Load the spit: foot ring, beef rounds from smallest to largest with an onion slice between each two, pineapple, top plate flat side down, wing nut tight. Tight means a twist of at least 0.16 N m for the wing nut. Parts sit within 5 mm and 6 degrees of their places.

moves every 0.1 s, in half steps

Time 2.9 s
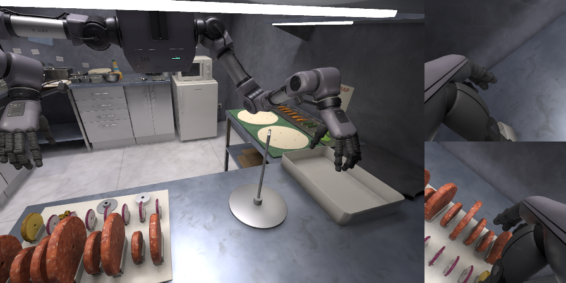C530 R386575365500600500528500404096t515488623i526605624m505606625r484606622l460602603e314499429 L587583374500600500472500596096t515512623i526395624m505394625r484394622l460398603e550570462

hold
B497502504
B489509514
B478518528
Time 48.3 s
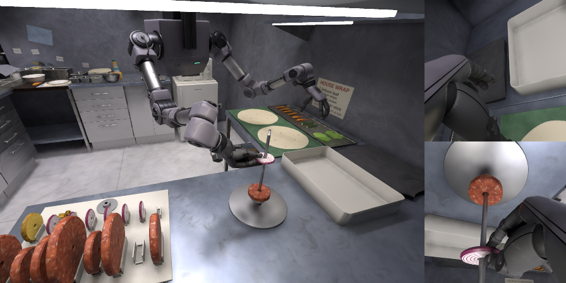C530 R540596386600503509494594534000t515537624i521553625m505545562r488543556l472540551e453578445 L633596493500600500437500578096t515512623i526395624m505394625r484394622l460398603e563584560

R500606500500502503500
R500590500499502512500
R500568500497500520500
R500546500497500530500
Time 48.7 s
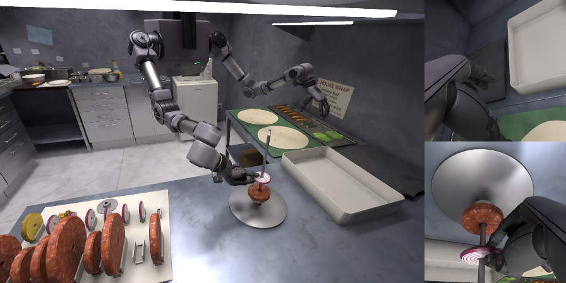C530 R540615386599509509488594533000t515537624i521553625m505545562r488543556l472540551e455578446 L632596493500600500437500578096t515512623i526395624m505394625r484394622l460398603e563584560

R500532500497500535500t503511496i499491496
R503518500497502528500t501504499i500497499
R502510501498502516500t500499500i500501500
R500504500500500507500
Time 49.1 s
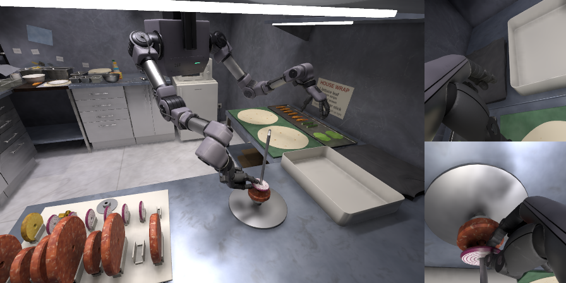C530 R540621386596528508471590532000t514537624i521555625m505545562r488543556l472540551e461574446 L633596493500600500437500578096t515512623i526395624m505394625r484394622l460398603e563584560

R498500499500500503500t500499500
Rt500499500i500501500
Rt500497500i500503500
Rt500496500i500504500
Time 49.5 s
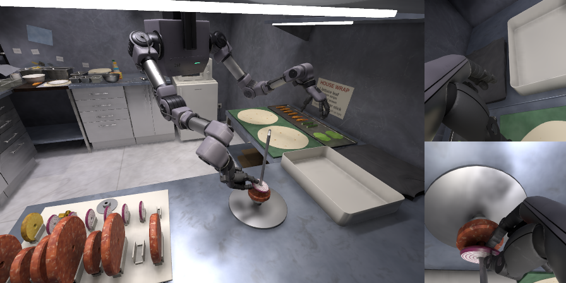C530 R540621386595529508470590532001t514534625i521557625m505545562r488543556l472540551e462573446 L632596493500600500437500578096t515512623i526395624m505394625r484394622l460398603e563584560

Rt500498500i500502500
hold
hold
R496502499
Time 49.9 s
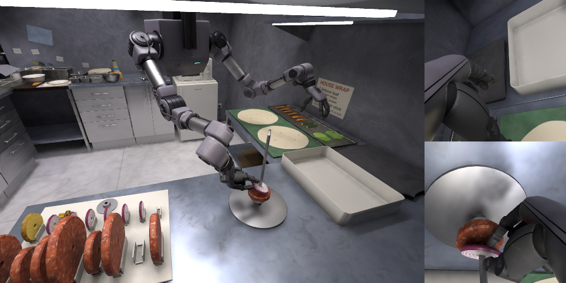C530 R540621385595529508470590532004t514532625i521559625m505545562r488543556l472540551e462573446 L633596493500600500437500578096t515512623i526395624m505394625r484394622l460398603e563584560

R488504499
R477508498
R465512497i500499500
R446502495i500500499
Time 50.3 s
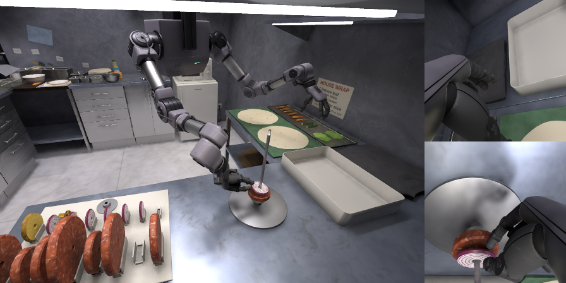C530 R534623385595529508470590532004t514532625i521558625m505545562r488543556l472540551e458576446 L633596493500600500437500578096t515512623i526395624m505394625r484394622l460398603e563584560

R430484493499498502500t501501500i500499500
R411470489493496510500t501497500i501504500m500499505r500498504l500498503
R401464487487494515500t501500500i500502501m500498507r500497506l500499504
R393462486483494520500t500497500i500505501m500498508r500498508l500499504
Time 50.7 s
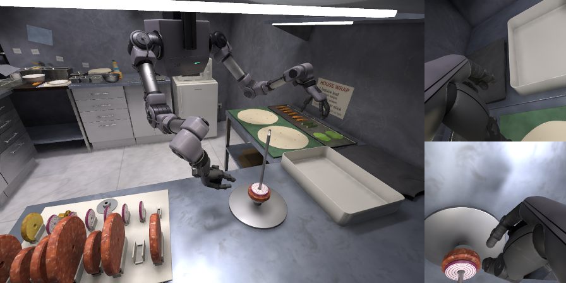C530 R515617383593537508463589525006t515531625i522561626m505543568r489540560l473539554e447584448 L633596493500600500437500578096t515512623i526395624m505394625r484394622l460398603e563584560

R392466485481492523500t500499500i500502500m500500506l500499505
R391466482478492523500t500497500i500503500m500501505r500500504l500499504
R394468482479494522500t500499500i500501500l500499504
R395470480481496523500t500498500i500502500
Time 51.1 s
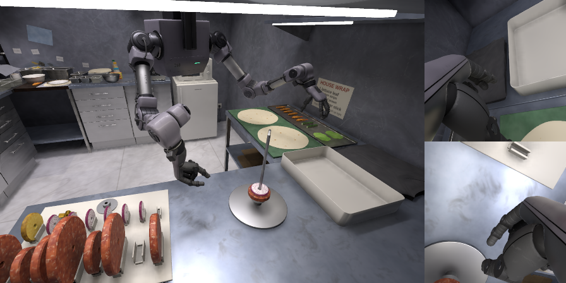C530 R492610379585553505447584510009t515529625i522564626m505543574r489540565l473538559e433587447 L633596493500600500437500578096t515512623i526395624m505394625r484394622l460398603e563584560

R392472478478496526500t500497500i500503500r500500501
R393476476477498525500
R393480476477498525500i500502500
R393482473477500528500
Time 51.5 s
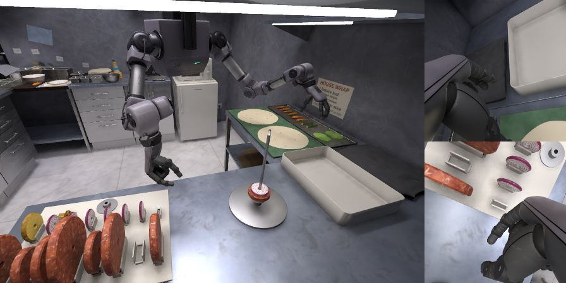C530 R469606374573568496432573496014t515526625i522567626m505544574r489540566l473538559e419588446 L632596493500600500437500578096t515512623i526395624m505394625r484394622l460398603e563584560

R397484471477502528500
R398488470477502528500
R397492469478502526500
R397496464480502527500
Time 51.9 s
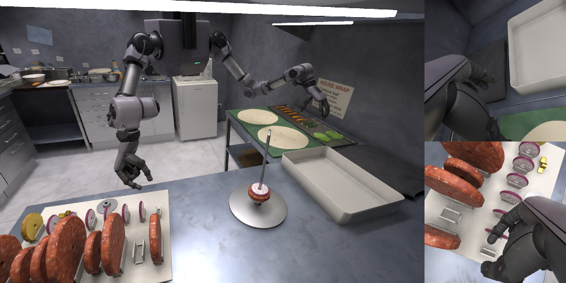C530 R446604367559579483419557486014t515526625i522567626m505544574r489540566l473538559e405586446 L632596493500600500437500578096t515512623i526395624m505394625r484394622l460398603e563584560

R397500461480504527500
R396502459480504527500
R398504460481504526500
R402508458483504527500
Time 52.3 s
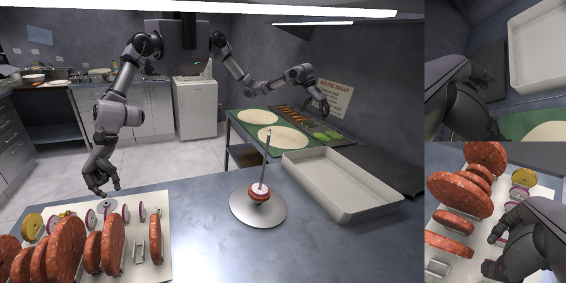C530 R424605358542586471409538482014t515526625i522567626m505544574r489540566l473538559e392582446 L632596493500600500437500578096t515512623i526395624m505394625r484394622l460398603e563584560

R399512455483504527500
R400514454482502524500
R401514452482502521500
R402516450482502521500
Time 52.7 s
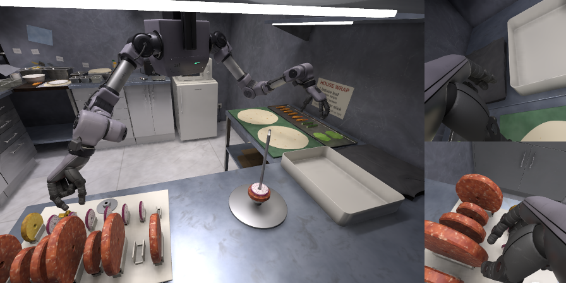C530 R403608348527587459404520479014t515526625i522567626m505544574r489540566l473538559e383577447 L632597493500600500437500578096t515512623i526395624m505394625r484394622l460398603e563584560

R402520450482500521500
R407522451483498523500
R410522451485500521500
R435528457487500515500
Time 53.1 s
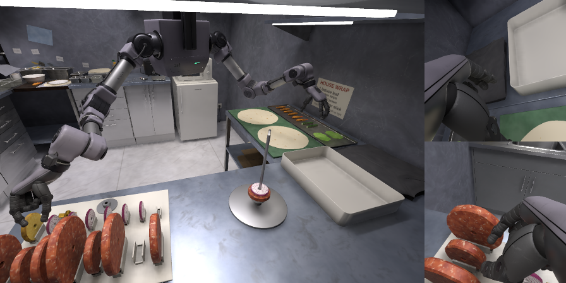C530 R383612337514586450403503477014t515526625i522567626m505544574r489540566l473538559e379575447 L632596493500600500437500578096t515512623i526395624m505394625r484394622l460398603e563584560

R468534466
R494530481
R503516492497502500500
hold
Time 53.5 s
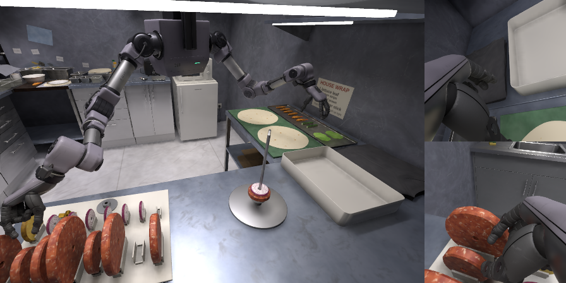C530 R381616333512585448403500477014t515526625i522567626m505544574r489540566l473538559e384577445 L633596493500600500437500578096t515512623i526395624m505394625r484394622l460398603e563584560

hold
R501502498500500500500
R504514491
R506528482
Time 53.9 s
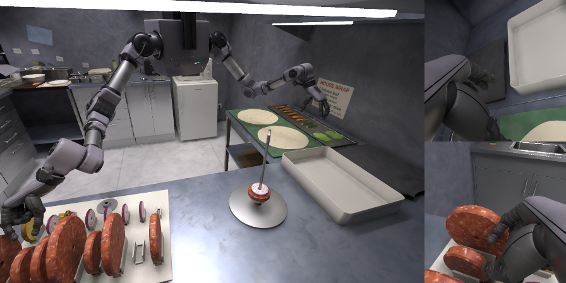C530 R381618332512585448403500477014t515526625i522567626m505544574r489540566l473538559e386577445 L632597493500600500437500578096t515512623i526395624m505394625r484394622l460398603e563584560

R507538478
R507538478
R505534479
R505528484t500503500i500498500
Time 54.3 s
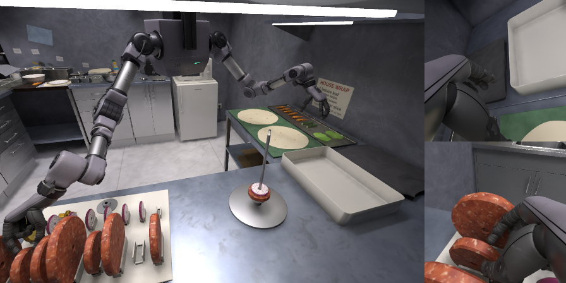C530 R382626327513585448403501477014t515526625i522567626m505544574r489540566l473538559e396578441 L633596493500600500437500578096t515512623i526395624m505394625r484394622l460398603e563584560

R503520490t500506500i499495500
R502512494t500506500
Rt500505500i499495500
Rt501503499i500496499
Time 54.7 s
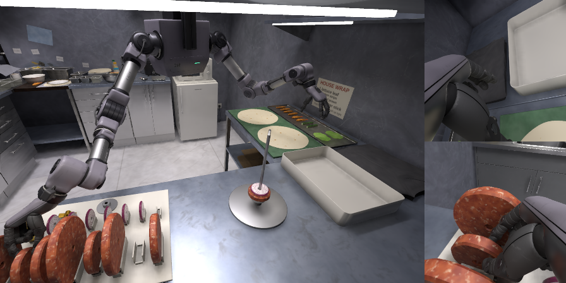C530 R382628326512585448403500477007t515531625i522563626m505544574r489540566l473538559e400578439 L632596493500600500437500578096t515512623i526395624m505394625r484394622l460398603e563584560

Rt501509497i499490497m500500498r500500498l500500498
Rt502515495i499485494m500500497r500500497
Rt502517494i499484493m500500497l500500497
Rt502517494i499483493m500500497r500500497
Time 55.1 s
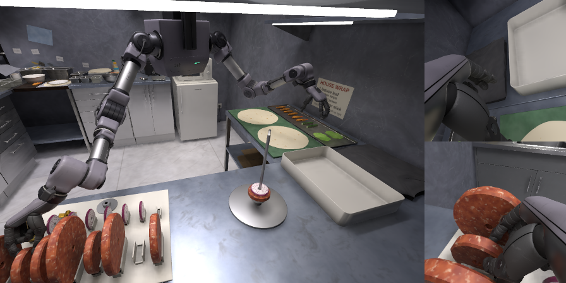C530 R383628326512585448403500477005t515532624i522562625m505544571r489540563l473538557e400578439 L633596493500600500437500578096t515512623i526395624m505394625r484394622l460398603e563584560

R500494500i499483494m500500497r500500497l500500498
R500482500m500500497l500500498
R499464502m500500497r500500497l500500498
R496434505
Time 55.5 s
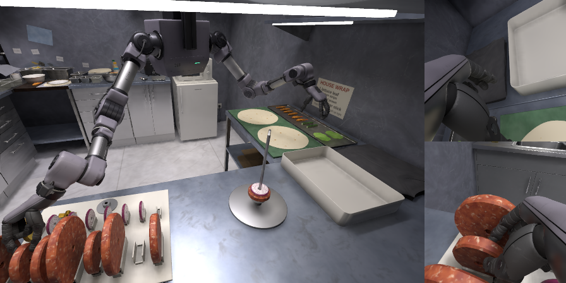C530 R383623327512585448402500478005t514532624i522562626m505544567r489540560l473538554e398578439 L633596493500600500437500578096t515512623i526395624m505394625r484394622l460398603e563584560

R496408512m500500497r500501497l500501498
R494390515
R496386519t505516495m500500497r500501498l500501498
R496384519
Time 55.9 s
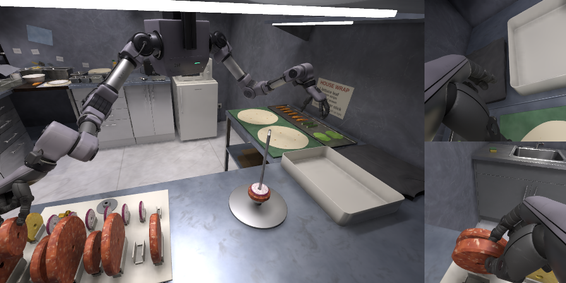C530 R382601330512584448403500478004t512533624i522561625m505544564r488541557l473539552e384573441 L632596493500600500437500578096t515512623i526395624m505394625r484394622l460398603e563584560

R500390520
R516402522504498495500m500501499r500501499l500501499
R539422524507496488500
R567448530508496479500
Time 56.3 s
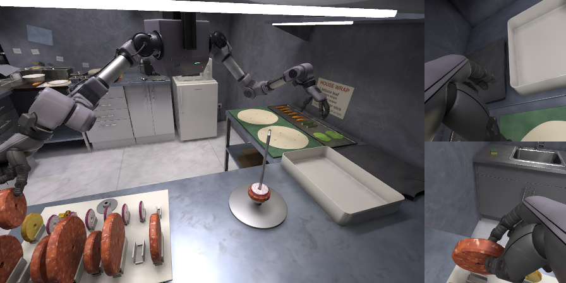C530 R387582335518585450403506476005t513533624i522561625m505545563r488542556l472540551e374563440 L632596493500600500437500578096t515512623i526395624m505394625r484394622l460398603e563584560

R590466534510494473500
R601480535511494471500
R604482534513494469500
R605482533513492469500t506516495r500501500
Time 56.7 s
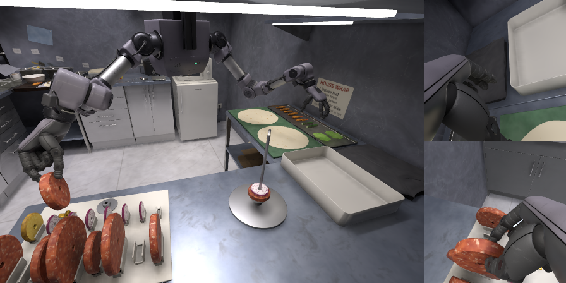C530 R409578343537583458407527474005t513533624i522561625m505545563r488542556l472540551e378564438 L633596493500600500437500578096t515512623i526395624m505394625r484394622l460398603e563584560

R605482533513492469500
R607484534514492468500
R607484534514492468500
R607482534514492468500
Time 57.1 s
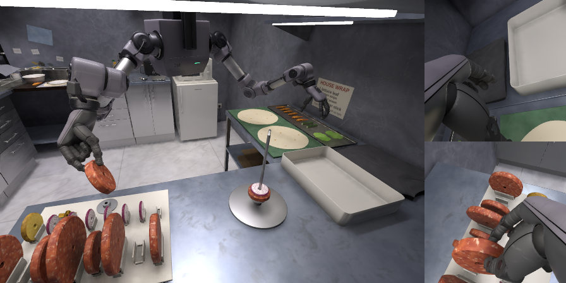C530 R431574350556576467417549472005t513533624i522561626m505545563r488543556l472540551e389568435 L632596493500600500437500578096t515512623i526395624m505394625r484394622l460398603e563584560

R608482535515492466500
R608484535515490466500
R604484534515490466500
R604484534517492467500
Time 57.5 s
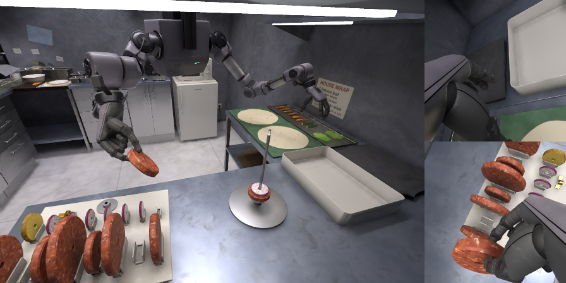C530 R454570358574563478433570474005t514533624i522561626m505545563r488543556l472540551e400572433 L633596493500600500437500578096t515512623i526395624m505394625r484394622l460398603e563584560

R607484534517492467500
R608486535517492467500
R605486533517492467500
R607486534518492466500
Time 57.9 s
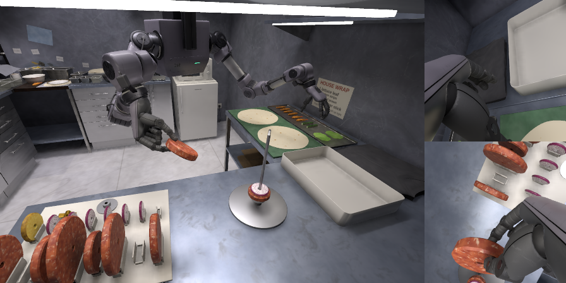C530 R477567366588546489453586480005t514533624i522561626m505545563r488543556l472540551e414574433 L632596493500600500437500578096t515512623i526395624m505394625r484394622l460398603e563584560

R607486534519492467500t506516495i498482493
R604486534518492469500
R604486534518492469500
R604486534520494470500
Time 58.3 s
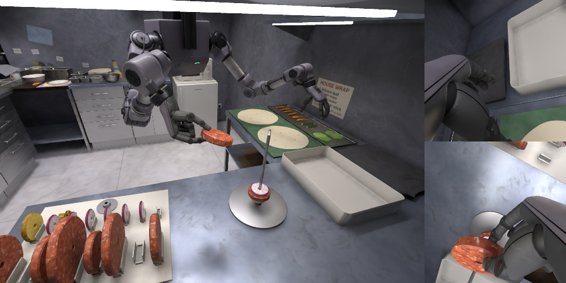C530 R500563373597526499474596491005t515532624i522561625m505545563r488543556l472540551e427576434 L632596493500600500437500578096t515512623i526395624m505394625r484394622l460398603e563584560

R608486535521494471500
R608486535521494471500
R608488535521494471500
R601490532519496474500
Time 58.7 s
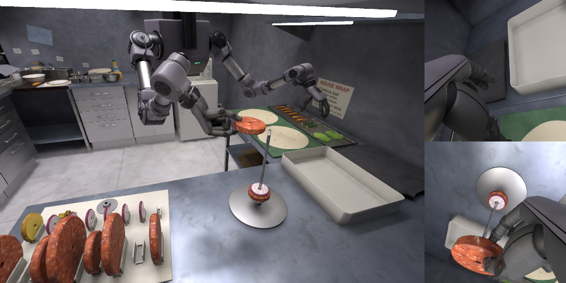C530 R523559381600505506494600506006t515532624i522561625m505545563r488543556l472540551e442576438 L632596493500600500437500578096t515512623i526395624m505394625r484394622l460398603e563584560

R596496531517496477500
R573502522509498487500
R551508512
R525508506
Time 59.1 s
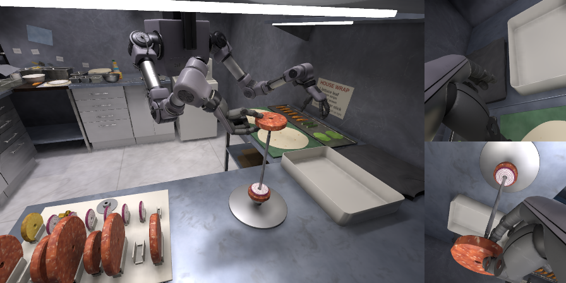C530 R537560385600497508502599512006t515532624i522561625m505545563r488543556l472540551e453576442 L633596493500600500437500578096t515512623i526395624m505394625r484394622l460398603e563584560

hold
hold
hold
hold
hold
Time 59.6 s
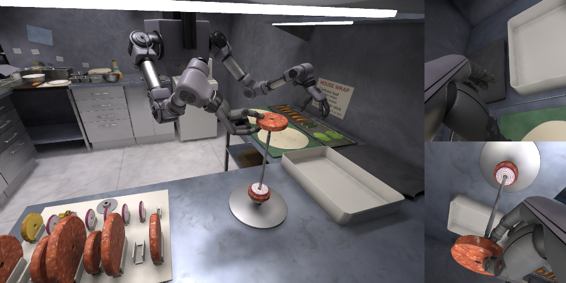C530 R537560385600497507502599511006t515532624i522561625m505545563r488543556l472540551e454576443 L633596493500600500437500578096t515512623i526395624m505394625r484394622l460398603e563584560

R501512498497500500500
R501526498493500502500
R500538500
R500544500496500502500
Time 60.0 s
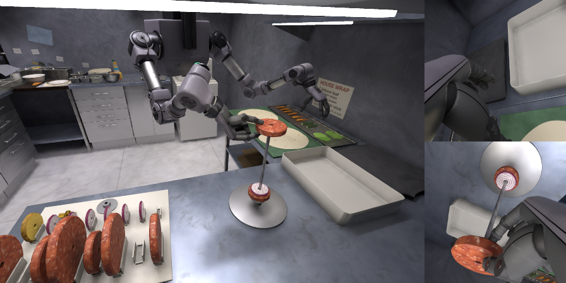C530 R537566385600499507501600508006t515532624i522561625m505545563r488543556l472540551e454578445 L633596493500600500437500578096t515512623i526395624m505394625r484394622l460398603e563584560

R500556500
R500564500500500500500
R499582502
R498598499
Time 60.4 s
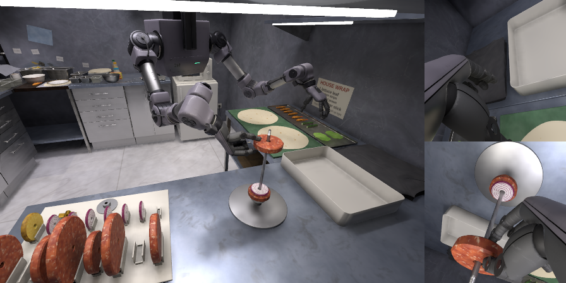C530 R537581385600499508500600508006t515532624i522561625m505545563r488543556l472540551e452582448 L632596493500600500437500578096t515512623i526395624m505394625r484394622l460398603e563584560

R500604500
R500610500
R500610500
R500606500500502503500
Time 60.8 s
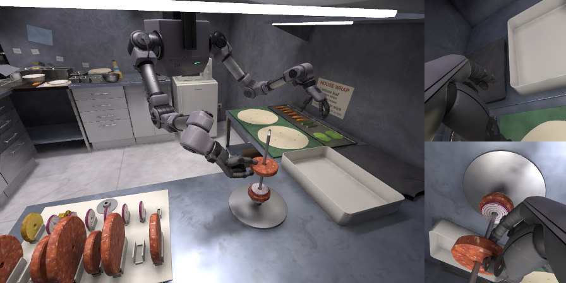C530 R537604385600499508500600508006t515532624i522561625m505545563r488543556l472540551e449586452 L632596493500600500437500578096t515512623i526395624m505394625r484394622l460398603e563584560

R500590500499502512500
R500572500497500520500t502512496i499487495
R503544500499500519500t501504499i500495499
R502522501499500512500t500499500i500501500
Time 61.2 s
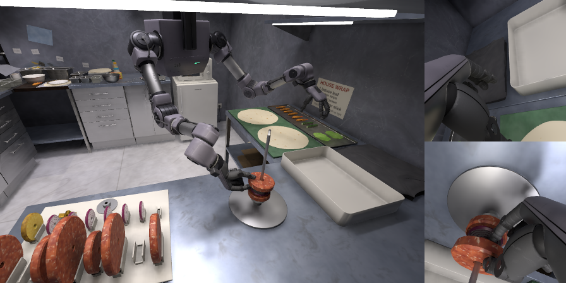C530 R537618385599510508489599507007t515532624i522562626m505545563r488543556l472540551e452585453 L633596493500600500437500578096t515512623i526395624m505394625r484394622l460398603e563584560

R500506500
Rt501499500i500501500
hold
Rt500497500i500502500
